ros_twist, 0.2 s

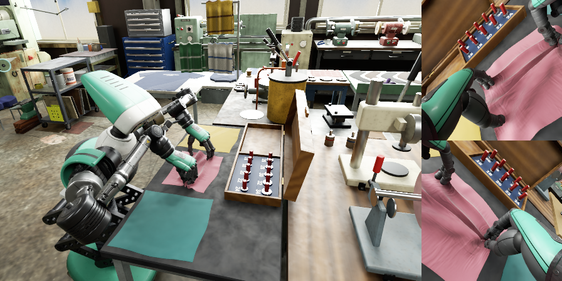R 459 -118 17, 1 1 -100, 100 9 1, 0, tips 14 37 125, 23 50 125, 7 52 126, -10 42 56, -22 42 51. L 470 63 15, 1 -1 -100, -97 26 -1, 66, tips 15 -5 124, 23 -87 125, 6 -86 125, -9 -40 64, -21 -39 57. Base. Camera 691 -884 606, -16 87 -47, 99 16 -3

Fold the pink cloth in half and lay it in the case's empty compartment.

right_twist: {linear: {x: 0.000, y: 0.000, z: 0.000}, angular: {x: 0.00, y: 0.00, z: 0.00}}
right_gripper: {position: 0.000}
right_thumb: {thumb_x: 0.000, thumb_y: 0.000, thumb_z: 0.000}
right_index: {index_x: 0.000, index_y: 0.000, index_z: 0.000}
right_middle: {middle_x: 0.000, middle_y: 0.000, middle_z: 0.000}
right_ring: {ring_x: 0.000, ring_y: 0.000, ring_z: 0.000}
right_little: {little_x: 0.000, little_y: 0.000, little_z: 0.000}
left_twist: {linear: {x: 0.010, y: -0.004, z: -0.003}, angular: {x: 0.00, y: 0.00, z: 0.00}}
left_gripper: {position: 0.055}
left_thumb: {thumb_x: 0.002, thumb_y: -0.048, thumb_z: -0.001}
left_index: {index_x: 0.000, index_y: 0.034, index_z: 0.000}
left_middle: {middle_x: 0.000, middle_y: 0.034, middle_z: -0.005}
left_ring: {ring_x: 0.000, ring_y: -0.003, ring_z: -0.005}
left_little: {little_x: -0.001, little_y: -0.003, little_z: 0.000}
cmd_vel: {linear: {x: 0.000, y: 0.000}, angular: {z: 0.00}}
